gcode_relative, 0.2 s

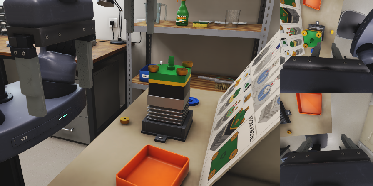R 452 -193 176, 0 0 -100, 10 -99 0, 96. L 449 46 238, 0 -1 -100, -99 -16 0, 34. Camera 691 -430 301, -42 83 -37, 89 46 0

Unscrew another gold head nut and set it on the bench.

T2 G91 G1 X30.0 Y0.8 Z4.9 A0.2 B0.1 C-23.9 S34.3
